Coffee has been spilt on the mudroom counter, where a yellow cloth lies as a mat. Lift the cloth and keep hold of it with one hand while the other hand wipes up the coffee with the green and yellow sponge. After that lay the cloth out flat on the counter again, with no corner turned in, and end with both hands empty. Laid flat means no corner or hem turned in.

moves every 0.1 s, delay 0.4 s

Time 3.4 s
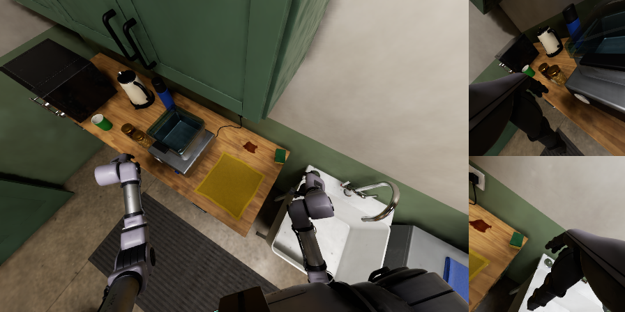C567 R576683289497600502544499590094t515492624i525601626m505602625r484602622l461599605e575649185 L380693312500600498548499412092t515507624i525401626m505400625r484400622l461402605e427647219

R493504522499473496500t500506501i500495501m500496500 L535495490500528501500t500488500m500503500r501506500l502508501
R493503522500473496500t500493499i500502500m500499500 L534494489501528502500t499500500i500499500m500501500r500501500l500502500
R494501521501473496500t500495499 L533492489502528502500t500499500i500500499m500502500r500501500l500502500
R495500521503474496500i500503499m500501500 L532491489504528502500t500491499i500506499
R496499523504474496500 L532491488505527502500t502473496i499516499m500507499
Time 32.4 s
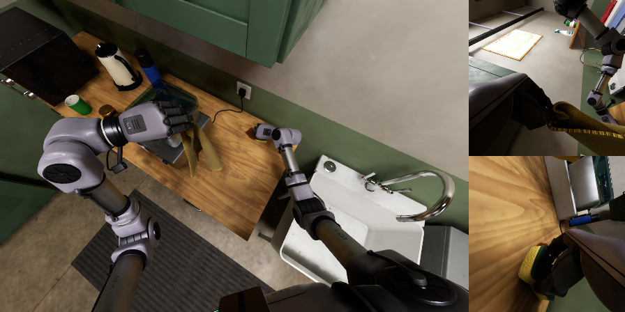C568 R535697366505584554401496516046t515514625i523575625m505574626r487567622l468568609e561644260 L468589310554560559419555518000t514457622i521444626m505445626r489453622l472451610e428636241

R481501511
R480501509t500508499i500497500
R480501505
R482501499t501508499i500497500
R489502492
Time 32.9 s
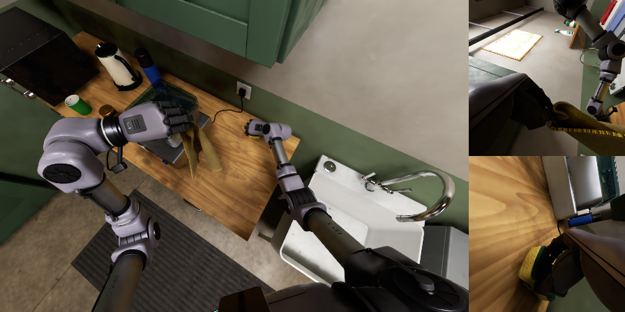C568 R525697372505584554401496516046t515514625i523575625m505573626r487567622l468568609e553640267 L468589310554560559419555518000t514457622i521444626m505445626r489453622l472451610e428636241

R500502486t501506500
R510502483
R517502483
R520502486
R521502487
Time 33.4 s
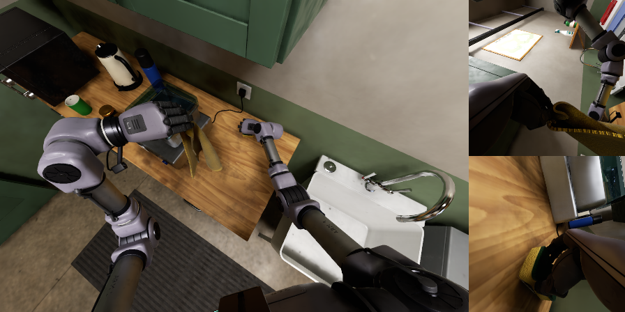C567 R518697372505584555401496516045t514515625i523575626m505574626r487567622l468568609e548639267 L468589311554560559419555518000t514457622i521444626m505445626r489453622l472451610e428636241

R522503487
R521503487
R521502487
R522502488
R522503491
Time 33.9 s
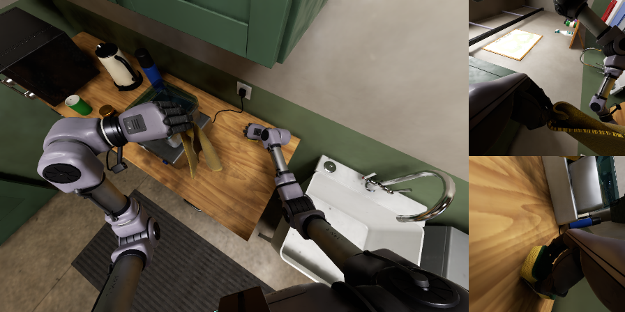C567 R528698364505583555401495516045t514515625i523575626m505574626r487567622l468568609e556645257 L468589311554560559419555518000t514457622i521444626m505445626r489453622l472451610e428636241

R522503496
R518502499
R511502500
hold
R503502499
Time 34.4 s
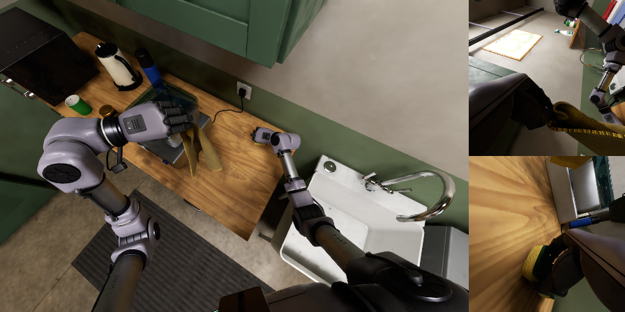C567 R538698360505584555401495516045t514515625i523576626m505574626r487567622l468568609e564647252 L468589310554560559419555518000t514457622i521444626m505445626r489453622l472451610e428636241

hold
hold
R504489499
R508477498
R522476494
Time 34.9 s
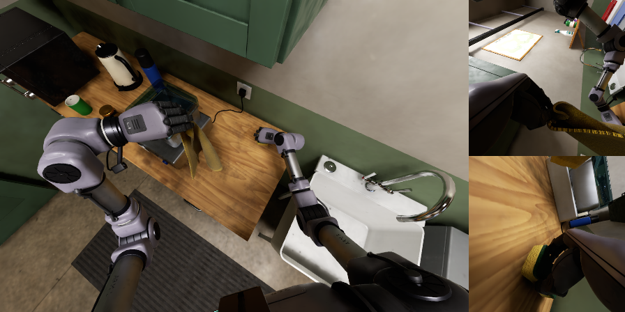C567 R540698360505584555401495516045t514515625i523576626m505574626r487567622l468568609e566647252 L468589310554560559419555518000t514457622i521444626m505445626r489453622l472451610e428636241

R537484488
R547492484
R550498484
R549501485
R545501486
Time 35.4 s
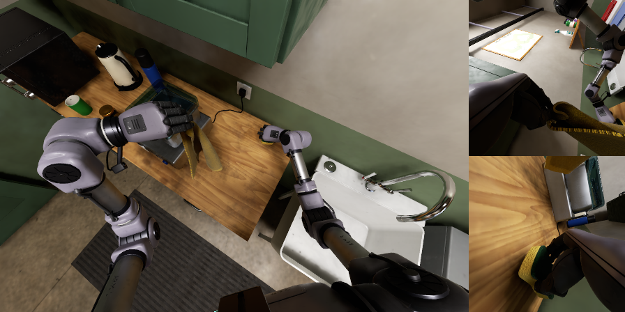C567 R546690358505584555401496516045t514515625i523576626m505574626r487567622l468568609e571648251 L468589310554560559419555518000t514457622i521444626m505445626r489453622l472451610e428636241

R537501488
R526501492
R513501496
R504501498499500499500
R500500500
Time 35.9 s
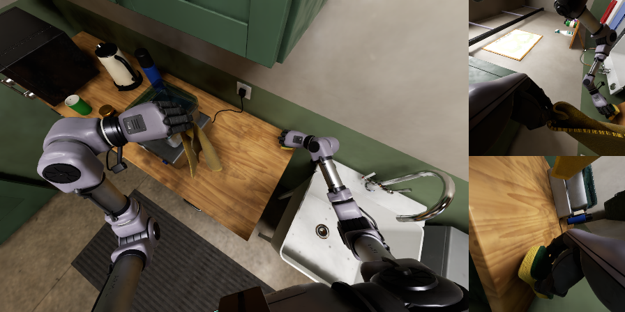C568 R573689349505584554401496516045t514515625i523576626m505574626r487567622l468568609e601641241 L468589310554560559419555518000t514457622i521444626m505445626r489453622l472451610e428636241

hold
hold
hold
hold
hold
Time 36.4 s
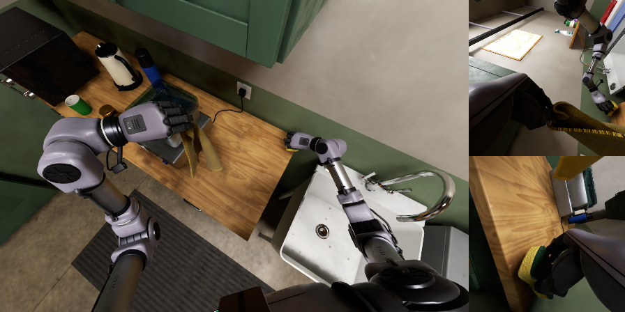C568 R577689348506584554401496516045t514515625i523576626m505574626r487567622l468568609e604639241 L468589310554560559419555518000t514457622i521444626m505445626r489453622l472451610e428636241

hold
R499501500
R497507501
R495513502
R493516502
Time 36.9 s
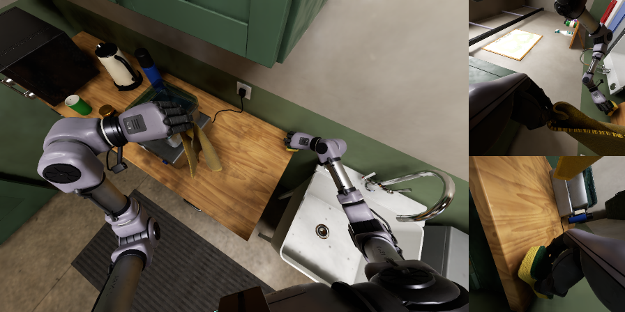C568 R577689348506584554401497516045t514515625i523576626m505574626r487567622l468568609e604639241 L468589310554560559419555518000t514457622i521444626m505445626r489453622l472451610e428636241

R494514501
R496508500
hold
R500500501
hold
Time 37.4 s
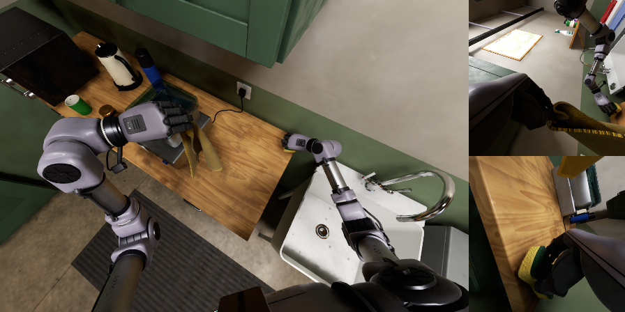C568 R574696348506584554401497516045t514515625i523576626m505574626r487567622l468568609e599642242 L468589310554560559419555518000t514457622i521444626m505445626r489453622l472451610e428636241

R500500500i500497500m500498500r500501500
Rt501500500i500503500m500504500r499507501l499506501
Rt501490500i501512500m500514500r499516501l497517501
Rt501484499i502518499m500520499r498523501l495524498
Rt500486499i502516499m500517499
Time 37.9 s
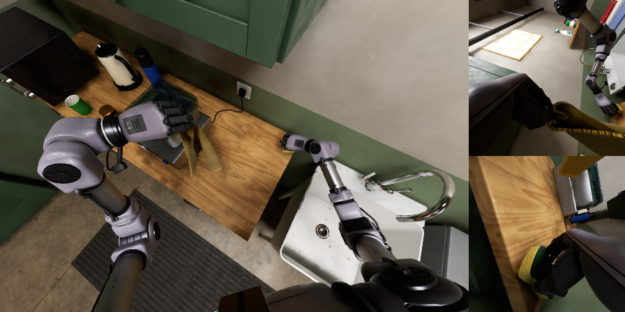C568 R574696349506584554401497516045t514515625i523576626m505574626r487567622l468568609e598642242 L468589310554560559419555518000t514457622i521444626m505445626r489453622l472451610e428636241

Ri501509499m500509499r499514498l498510497
Rt500497500m500503500
hold
R500498500i500499500r500501500
R500489500
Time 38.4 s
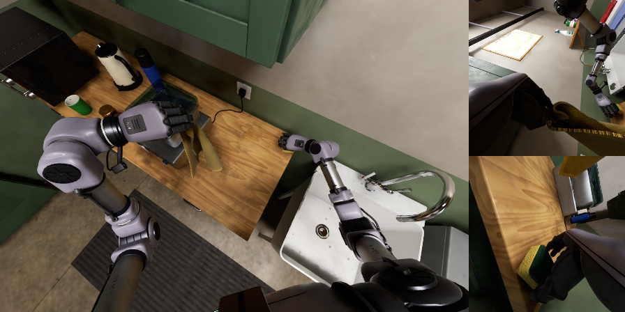C568 R574696349506584554401497516083t515498624i525596625m505596625r485592623l462593608e598642242 L468589310554560559419555518000t514457622i521444626m505445626r489453622l472451610e428636241

R499478499501500500500
R496467496502499501500
R490462490503496501500
R481467482506493501500
R473474475509490502500
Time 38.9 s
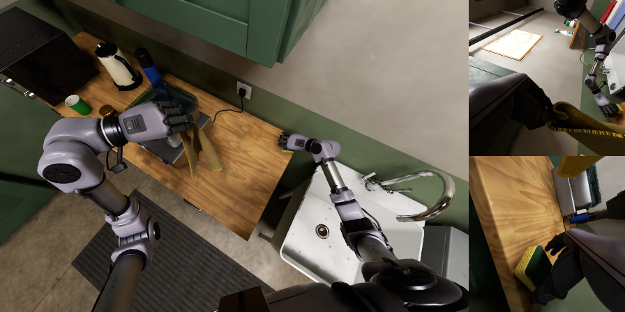C568 R574691349506584554401496516084t515497624i525596625m505596625r485596622l462594607e600641241 L468589310554560559419555518000t514457622i521444626m505445626r489453622l472451610e428636241

R469480471511488503500
R467481470511487503500
R467483470511488503500
R467483471511488503500
R467483470511487503500
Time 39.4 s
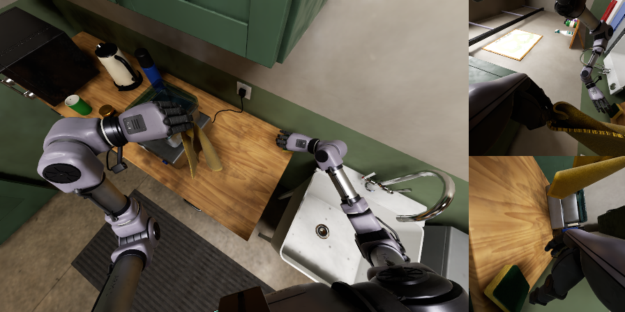C568 R562675338495576565400493501084t515497624i525595625m505596625r485596622l462594607e608638231 L468589310554560559419555518000t514457622i521444626m505445626r489453622l472451610e428636241

R468484471511488503500
R470484473511489503500
R472485475510489502500
R478488481507491501500
R483492486505493502500
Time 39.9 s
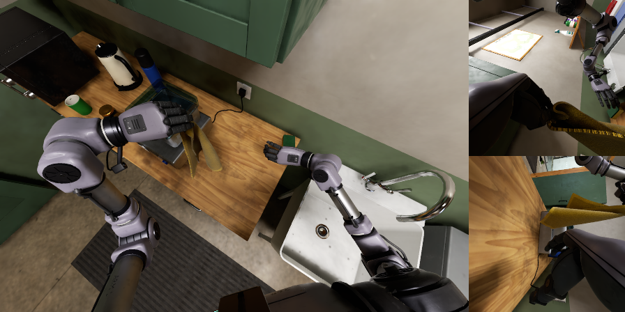C568 R544665323476560576403490477084t515497624i525595625m505596625r485596622l462594607e608639219 L468589311554560559419555518000t514457622i521444626m505445626r489453622l472451610e428636241

R491496493
L500500500
R500500500500500500500
hold
hold
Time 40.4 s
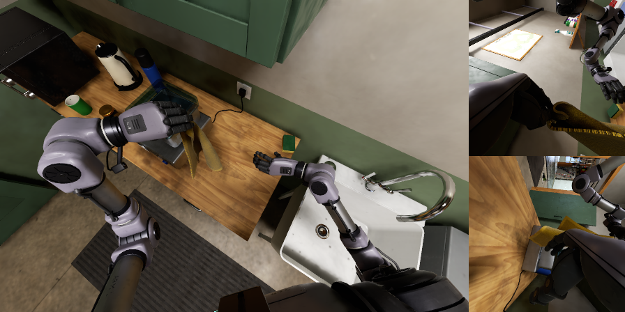C568 R533659314464550579408491463084t515497624i525595625m505596625r485596622l462594607e604641212 L468589310554560559419555518000t514457622i521444626m505445626r489453622l472451610e428636241

B500501499
B497505493
R500500500 B492514481
B486524467
B481534454
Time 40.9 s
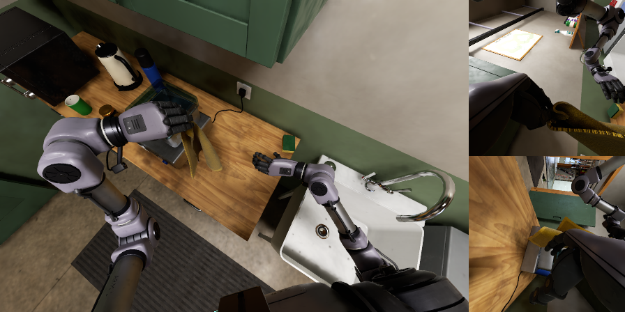C568 R533659314464550579408491463084t515497624i525595625m505596625r485596622l462594607e603642212 L468589310554560559419555518000t514457622i521444626m505445626r489453622l472451610e428636241

B477542443
B475549435
B473554428
B472555426
B472555425
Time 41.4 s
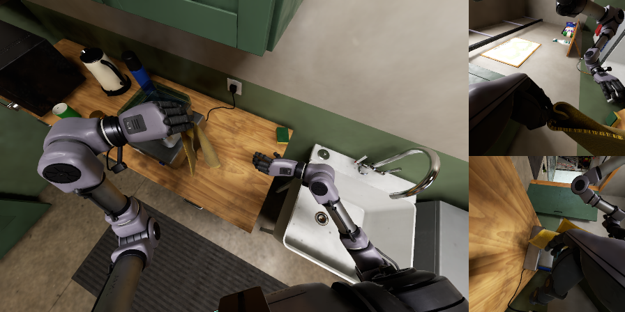C568 R532656311466550580406491466084t515497624i525595625m505596625r485596622l462594607e600638208 L467586311556560557419555520000t514457622i521444626m505445626r489453622l472451610e425633243

B473553428
B475549433
B477544440
B481537450
B485528462
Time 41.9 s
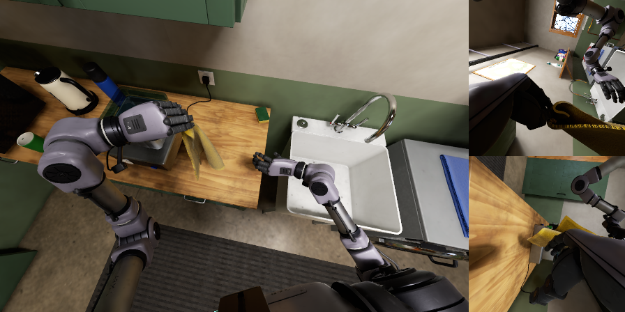C568 R534657302467550580406491467084t515497624i525595625m505596625r485596622l462594607e601640198 L469588302556561556419555521000t514456622i521444626m505445626r489453622l472451610e427635234

B490518476
B495507489
hold
hold
hold
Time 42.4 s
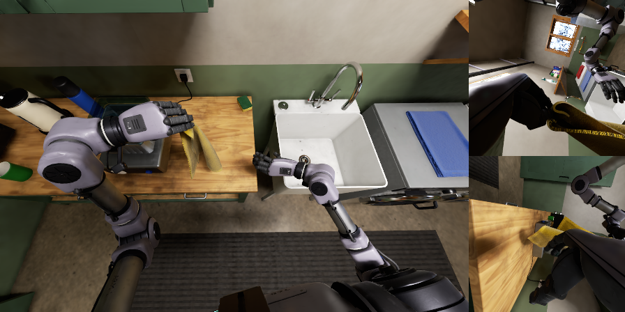C568 R535656312465550579407491465084t515497624i525595625m505596625r485596622l462594607e604639210 L470587311555561558419555519000t514456622i521444626m505445626r489453622l472451610e429634243

hold
hold
hold
hold
hold
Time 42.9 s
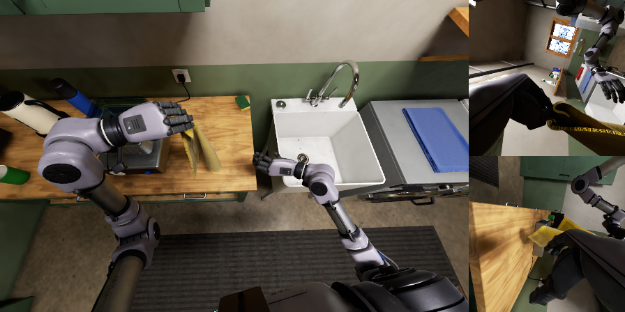C568 R535656314464550579407491463084t515497624i525595625m505596625r485596622l462594607e605639213 L470587312554560559419555518000t514456622i521444626m505445626r489453622l472451610e429634242

hold
hold
R498500499501500500500t500502500i500496501m500498500r500498500l500498501 L501500503501500500500
R496500499502499501500t500505500i499493501m500495500r500495500l501496502 L503500506502500499500
R494499498503498501500t500508500i499490500m500492500r501492500l502493502 L504500508502499499500
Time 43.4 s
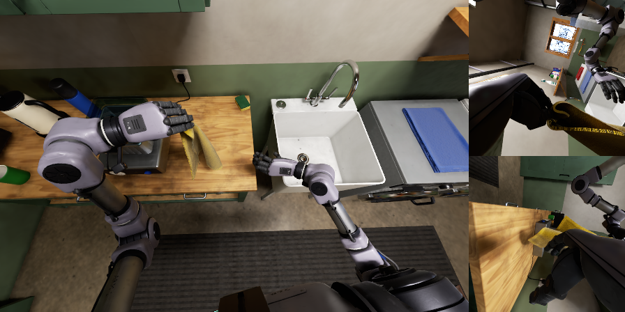C568 R535656314464550579407491463084t515497624i525595625m505596625r485596622l462594607e605639213 L470587312554560559419555518000t514456622i521444626m505445626r489453622l472451610e429634242

R493499498503498501500t500510500i499489500m500490500r501490500l502491501 L505500510503499498500
R490499497504498502500t500511500i499490500m500489500r501489500l502490501 L505500512504499498500
R489499497504498502500t500511500i500495500m500489500r501489500l501495500 L506500514504499498500
R488499496505497502500t500509500i500495500m500495500r500495500l501495500 L508500517505498498500
R487499496506496502500t500503500m500495500r500496500l501496500 L508500519506498498500
